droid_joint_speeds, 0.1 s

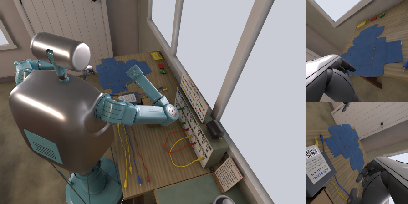R joints 57 40 -45 133 41 -93 12, 473 -159 971, 27 -27 -93, 70 71 0, 7, tips 18 31 107, 18 63 108, 6 44 74. L joints 58 59 -60 134 37 -84 67, 452 226 900, 0 0 -100, -100 0 0, 72, tips 15 12 123, 15 -106 124, 6 -44 74. Torso joints 272. Base. Camera -354 -589 1800, 64 26 -73, 40 -92 3

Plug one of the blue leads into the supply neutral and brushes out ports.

[-0.01, 0.01, 0.01, -0.03, 0.01, 0.03, -0.02, 0.93, 0.000, 0.000, 0.000, 0.000, 0.000, 0.000, 0.000, 0.000, 0.000, 0.01, -0.03, -0.01, -0.03, 0.00, -0.01, -0.01, 0.25, 0.000, 0.000, 0.000, 0.000, 0.000, 0.000, 0.000, 0.000, 0.000, 0.000, -0.005, 0.004, 0.40]
